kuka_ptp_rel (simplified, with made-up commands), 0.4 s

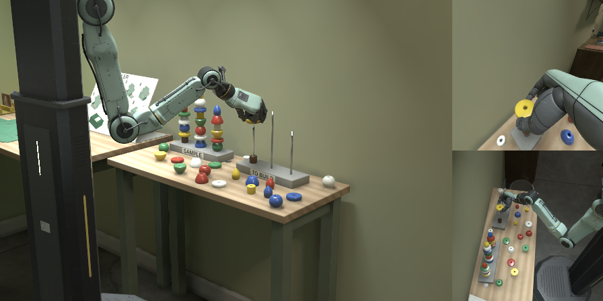R joints 37 4 119 5 -74 47, 567 -283 211, 56 22 -80, 35 -94 -2, 30, tips 20 21 149, 19 87 150, 8 54 76, -13 52 68. Torso joints 677. Camera -1238 -1545 738, 76 59 -28, 61 -79 0

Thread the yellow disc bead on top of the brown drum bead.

PTP_REL {A1 -0.83, A2 -0.02, A3 -1.89, A4 -0.53, A5 1.86, A6 0.62}
GRIP(14.9)
